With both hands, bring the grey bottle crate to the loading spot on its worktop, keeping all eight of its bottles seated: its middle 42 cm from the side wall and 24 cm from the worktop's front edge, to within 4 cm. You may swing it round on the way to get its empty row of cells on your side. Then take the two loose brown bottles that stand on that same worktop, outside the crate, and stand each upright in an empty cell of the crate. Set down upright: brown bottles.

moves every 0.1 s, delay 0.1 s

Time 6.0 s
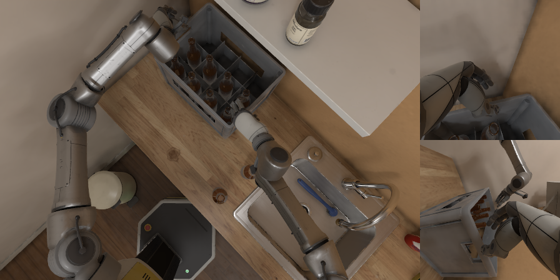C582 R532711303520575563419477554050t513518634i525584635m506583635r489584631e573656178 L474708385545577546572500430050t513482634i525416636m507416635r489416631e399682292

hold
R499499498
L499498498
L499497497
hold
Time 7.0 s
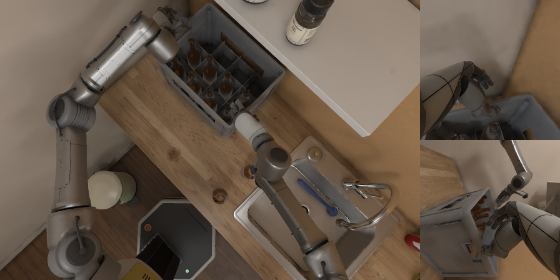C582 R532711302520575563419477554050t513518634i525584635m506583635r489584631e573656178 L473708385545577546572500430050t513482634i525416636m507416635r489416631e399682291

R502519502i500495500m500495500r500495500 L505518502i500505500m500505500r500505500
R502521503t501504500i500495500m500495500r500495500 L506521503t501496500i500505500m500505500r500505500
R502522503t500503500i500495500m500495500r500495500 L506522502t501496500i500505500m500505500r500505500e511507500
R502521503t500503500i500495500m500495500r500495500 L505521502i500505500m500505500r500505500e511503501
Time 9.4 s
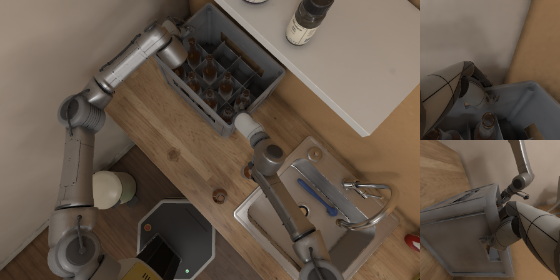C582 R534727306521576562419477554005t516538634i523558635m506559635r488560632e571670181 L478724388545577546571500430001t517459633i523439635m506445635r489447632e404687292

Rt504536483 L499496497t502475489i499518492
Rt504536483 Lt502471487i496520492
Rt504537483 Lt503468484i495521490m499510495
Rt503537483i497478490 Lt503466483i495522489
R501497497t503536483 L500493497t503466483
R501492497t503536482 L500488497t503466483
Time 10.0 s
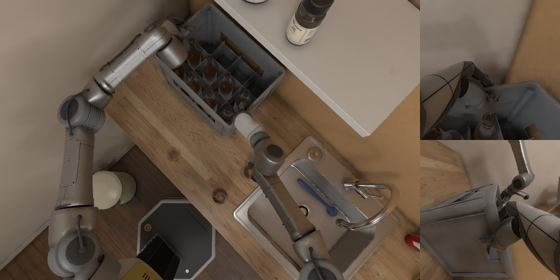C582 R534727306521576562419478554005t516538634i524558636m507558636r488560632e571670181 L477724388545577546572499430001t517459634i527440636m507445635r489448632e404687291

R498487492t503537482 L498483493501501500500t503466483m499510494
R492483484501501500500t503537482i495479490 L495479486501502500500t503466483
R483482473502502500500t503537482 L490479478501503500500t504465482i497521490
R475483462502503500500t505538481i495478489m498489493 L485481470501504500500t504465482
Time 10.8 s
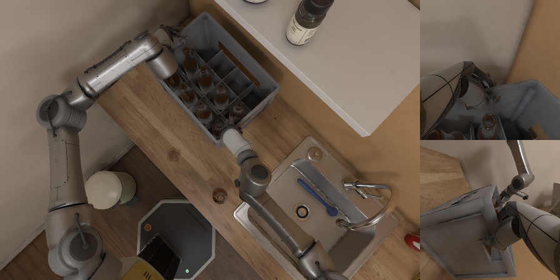C582 R523722290525576561423477560005t516537634i524557636m506558636r488560632e579674171 L472720375547577543567500426001t517461634i532442635m506446635r489448632e389682289

R472494460501504500500t505538482r501493497 L486493468501506500500t505464482i490518492
R472494459501504500500t505538482e500514496 L486492467501506500500t504464482e477495491
R472494458501504500500t505538482e499511499 L485490466501505500500t504465482i492520491e478494490
R471494457501504500500t505538481e497511501 L485490465500505500500t504465482e478489491
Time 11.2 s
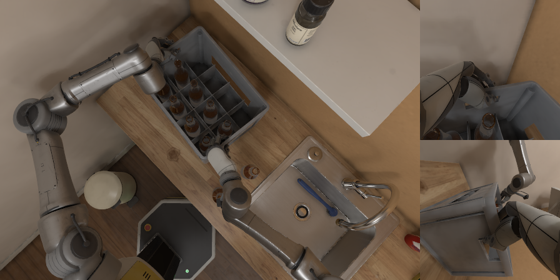C582 R512722275529575559427477565005t516537634i524558636m507558636r489559632e580681168 L466720363550577540562500422001t517460634i531440635m506445635r489448632e377679285

R471493458501504500500t505538481e495510504 L485490466501506500500t504464482i489518491e480485490
R472493460500504500500t505538481e493510506 L486491467501506500500t505464482i489518492e481484491
R474496465500503500500t505538482e492511507 L487493471501505500500t504464482i492520491e484485493
R480501472500502500500t505538482e493511506 L489497477t504465482i499522490e489490494
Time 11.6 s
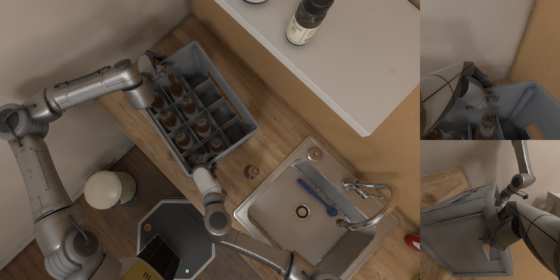C582 R501722259532575557431477569005t516537634i524557636m507558636r489560632e578687168 L461720350553577536557500418001t517459634i522439635m506444636r489448632e367673280

R487504481t505538482e494510504 L493500485500502500500t504465482i495521490e495497497
R494505489501501500500t505538481e497508501 L498502492t504465482e499502500
R498503494t505538481e498505500 L500499496t504465482i500522490e502503501
R499499495t505538482e500501500 L499496496t504465482e502502502
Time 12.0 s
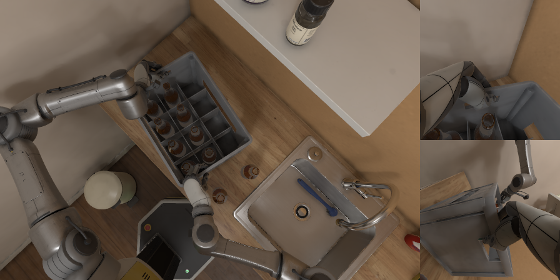C582 R495725252533576556433477571005t516537634i524557636m507558636r489559632e576692169 L459723344554577534554500416001t517459634i518440635m506445635r489448632e363671278

Rt505538482e500498501 Lt504465482e502501501
Rt505538482 Lt504465482
Rt505538481 Lt504465482i496521490
R500499496t502520493i498489495m499494497r500497499 L499496497t502481493i498511496m500505497
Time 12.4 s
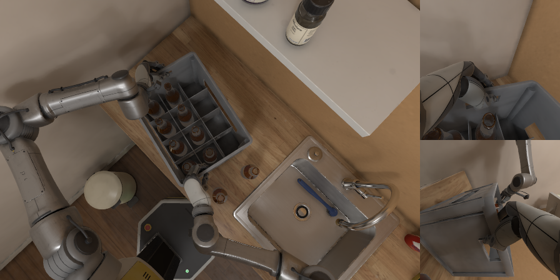C582 R495726252534576556434477571005t516537634i524558636m507558636r489559632e576693169 L459724344554577534555499416001t517459634i525440636m506445635r489448632e363671278

R500498497t500499500i500499500m500499500r500500501 L500496498501501500500t500499500i499500500m500501500
Ri500501500m500501500r500501500 L500494497t500501500i500499500m500499500r500499500
R499496496 L499492496
R500493495t500500499i500501499m500501499r500501499e501491503 L498489496t500500499i500500499m500500498r500498500
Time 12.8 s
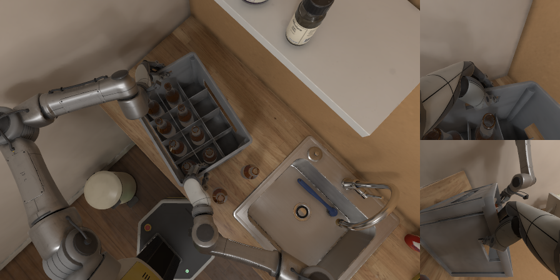C582 R495726252534575556433477571008t516535635i524559636m507559636r489560633e576693169 L459724344554577535554500416005t517461634i525438636m506442637r489448632e364672278

R500486495m500501499r500501499 L498483496t500501499i500500499r500498500
R499476495t499496499i499504499m500505499r500505499 L498472495t499504499i500495499m500500497r500496499
R499464494t499494500i500509499m500509499r500510500 L497458494t499507500i500492500m500491499r501493499
R500455492499500500500t499492500i500513499m500512499r500511499 L499452489499500500500t498510500i500490500m500485499r501488498
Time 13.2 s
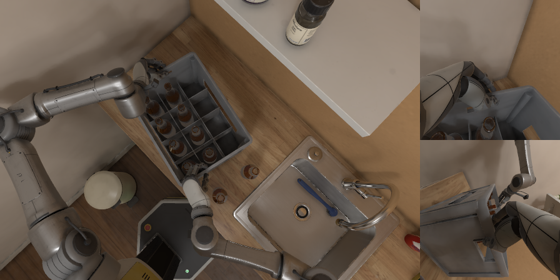C582 R495720251534575557433477571011t516534634i524561635m507562636r489563632e576688171 L458717344554576535554500416009t516464634i525437635m506439636r489440633e363668277

R502449491498500500500t499492500i501512500m500511500r500510500e505450505 L503449485497500498500t498510500i500490500m500485499r501485497
R507449488494500501500t499491500i501511500m499510500r500509500 L511456478493501496500t498510500i500489500m500489499r500487498
R515452483489501502500t498490500i500510501m499510501r500510500 L520471467490501493500t498510500i500489500m500491500r499488500
R524464475484501504500t499493500 L527484459488502492500t498510501i500489501m500491501r499489501
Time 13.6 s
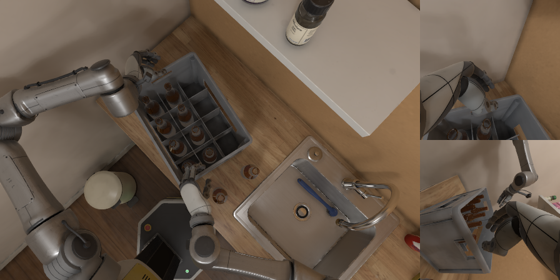C582 R496701248533578554433479572035t514525634i525576635m507576635r489576631e579669171 L460697338557576532554495416035t514475634i525424635m506423635r490425630e362657276

R532482468479502505500t499497500m500504500 L531489454487503493500t499506500i500494500
R536499464477502506500i500501500 L532491452488504494500
R537510464476502506500 L532491452489504495500
R536517466476502506500 L530493452489504496500
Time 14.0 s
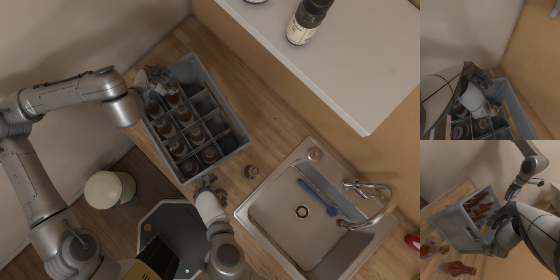C582 R508693235529591530436495576048t513519634i524583636m506582635r489583631e587649156 L472692320566573518549476416053t513484634i525415635m506415635r489414631e367661280

R535521467476502505500 L529494451490505497500
R533522469477502505500 L527496450492506498500
R530521472480501505500 L527497449493507499500
R525518477483501504500e504498485 L526499447494507501500
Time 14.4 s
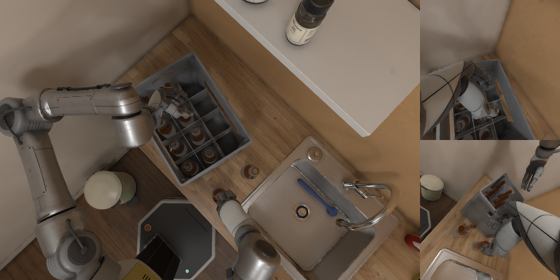C582 R522702221522597498437516576048t513519634i524583635m506583635r489583631e591643142 L484689300570572504543463418053t513484634i525414635m506414635r489414631e379667286

R519514482488501502500e502498491 L525501446496507502500e543503515
R511508489493501501500 L523504446497507502500e542495512
R504504494e500501500 L521507445499508503500e542486509
Re500501502 L518511445501508504500e545479507
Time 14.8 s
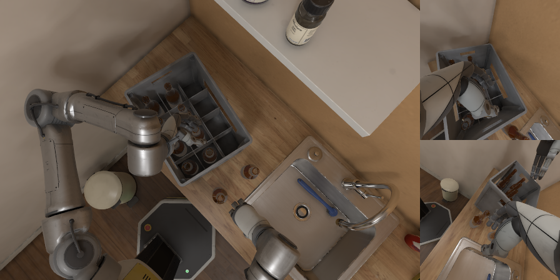C582 R530708213518596481437526573048t513519634i524583635m506583635r489583631e592643136 L495689279569572494536459416053t513484634i525414635m506414635r489414631e395667292

L516514446503508504500e549476505
L515518446505509505500e556475502
R500499498500500500500 L514522447507509505500e563475498
L512525448510508505500e575474491
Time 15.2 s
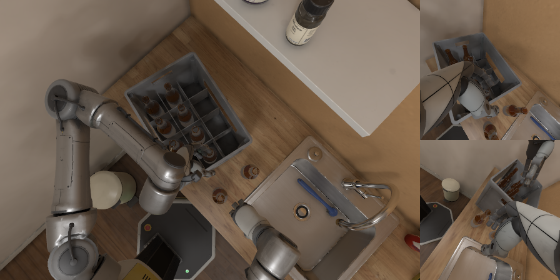C582 R530708213518596480437527573048t513519634i524583635m506583635r489583631e592643136 L502695257564576490528465411053t513484634i525414635m506414635r489414631e416658294

L509529450513508504500e585475481
L508530453515507504500e592476471
L506530458516506503500e592481461
L505525466514506502500e578485456
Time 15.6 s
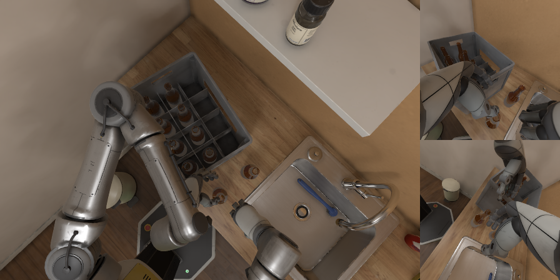C582 R531708212518596479437527573048t513519634i524583635m506583635r489583631e592643136 L506708237559581498520483403053t513484634i525414635m506414635r489414631e451647287

R499499499 L503519476511504502500e557489461
L500511486507502501500e534493474
Le513496488
hold
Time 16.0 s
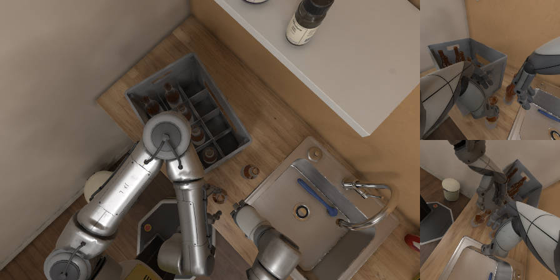C582 R531708212518596480437527573048t513519634i524583635m506583635r489583631e592643136 L508716227557581508514500401053t513484634i525414635m506414635r489414631e478643271

L498500500
hold
hold
L499499499
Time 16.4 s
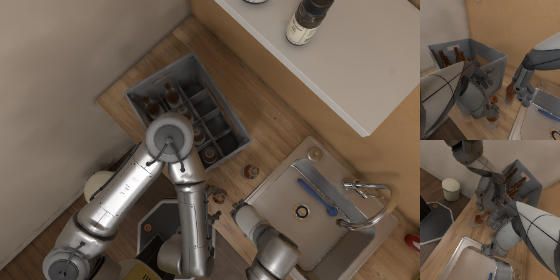C582 R531708212518596480437527573048t513519634i524583635m506583635r489583631e592642136 L508717227557582508514500401053t513484634i525414635m506414635r489414631e479642270

R498498499 L498501500
R498498499 L498501501
hold
hold
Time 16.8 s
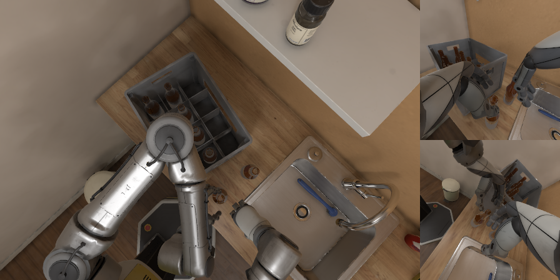C582 R531708212518596480437527573048t513519634i524583635m506583635r489583631e592642136 L508717227557582508514500401053t513484634i525414635m506414635r489414631e479643270

hold
hold
Rt501505501i501507500m500502501
Rt504526500i502527497m500516503r499508501
Rt509553491i503551486m500544500r498525501
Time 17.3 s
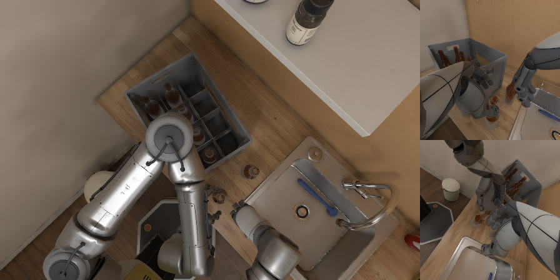C582 R531708212518596480437527573048t514521634i525586636m506584636r489583631e592642136 L508717227557582508514500401053t513484634i525414635m506414635r489414631e479643270

Rt515573472i503559474m499563488r495555489
Rt513563466i502545473m498564473r494557480
Rt509538474m498539476r495540480
Ri501508491m499517485r497517487
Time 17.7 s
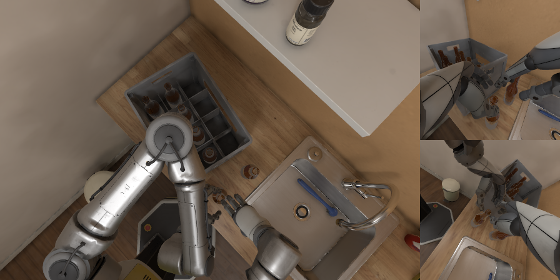C582 R531708212518596480437527573041t528596609i528650610m505655621r483641619e592642136 L508717227557582508514500401053t513484634i525414635m506414635r489414631e479643270

Rt501503496i501500500m500500499
Rt500497501i502491509m500462522r500484510
Rt498491502i502477520m501404513r504430517
Rt498486501i502472521m501387466r507394483
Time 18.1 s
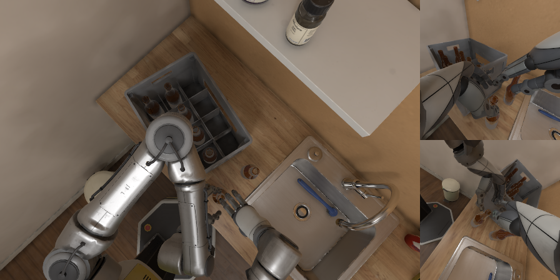C582 R531708212518596480437527573027t530602602i530649611m505642628r482641618e592642136 L508717227557582508514500401053t513484634i525414635m506414635r489414631e479643270

Rt498487499m501421435r507411446
Rt498488501i500488506r504458437
Rt499494500i500492503r501494463
Rt500497499
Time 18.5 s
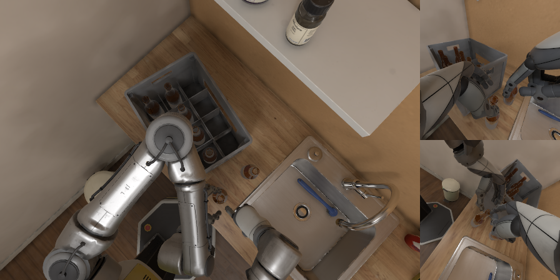C582 R531708212518596480437527573000t528588602i531623629m506543573r489539570e592642136 L508717227557582508514500401053t513484634i525414635m506414635r489414631e479643270

Rr500501496 Lt500499500m500501500r500501500
R497502501t500500498m500500498 L500506500t501495500i500504500m500504500r500504500e500499500
R495506504t500499501 L502515500i500505501m500505500r500505500e506498494
R493509506m500500498 L503523501t501496500i500505500m500505500r500505500e511496490
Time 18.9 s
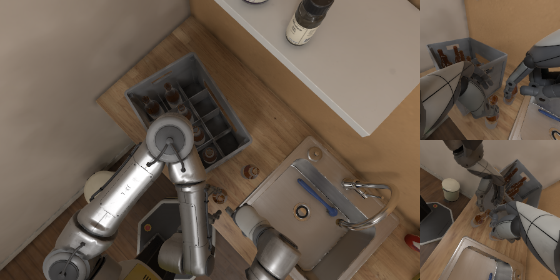C582 R530708213518596480437527573000t528586600i531619631m506543571r489541563e592643137 L509719227557582508514500401049t513481634i525416635m506417635r489416631e479643270

R493510507 L504528502500500501500t501497500i500505500m500505500r500505500e514496486
R493510507 L504527502t500497501i500506500m500505500r500505500e514496485
R492510507 L503522501m500505500r500505500e513496486
R492511506 L501513501t501497500i500505500m500505500r500505500e507497492
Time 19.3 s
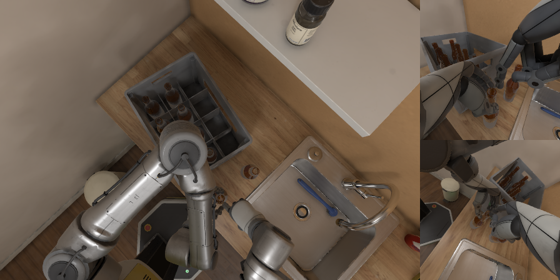C582 R528713216518596479437527573000t527586601i531619631m505543571r489541563e591645141 L511730228557582508514500401038t514477634i525423636m506423635r489422631e485642264

R493512505 Lt501495500i500506500m500505500r500505500e502498496
R494512505 Lt501494500i500506500m500505500r500505500
R495512504 L499500499i500506500m500506500r500505500
R497512502 L499500499t501495500i500506500m500506500r500505500
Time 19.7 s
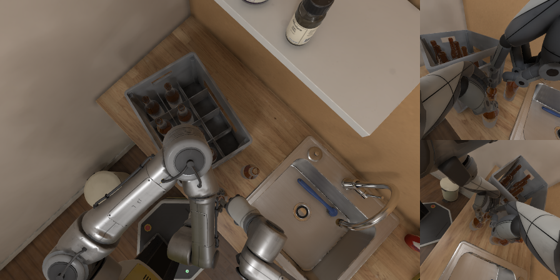C582 R525718218518596479437527573000t527586601i531619631m505543571r489541563e591649146 L511733228557582508514500401027t515472634i525430636m506429636r489429631e488641261

R498510500 Lt500499500i500506500m500501500r500505500
R499508499 Li500506500r500505500
R498506499 Lt501493499i499503499m500503499r500506500
R498504499 Lt501486496i498505497m500505498
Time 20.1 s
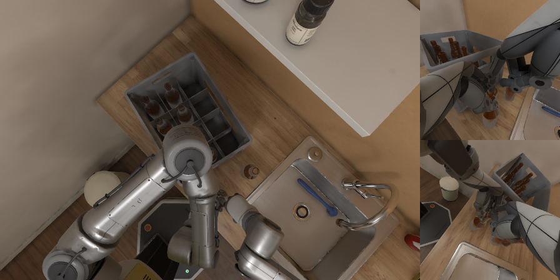C582 R525722218518596479437527573000t527586601i532618631m505543571r489541563e591653147 L511733228556582508514500401024t515472635i526434636m507430636r489435631e488641261

Lt502485496i498506497m500506498
Lt501486496i499508497m500507498
R499499500 Lt501487497r500501500
Lt501487497
R500495500 L499495500t501487497e498491498
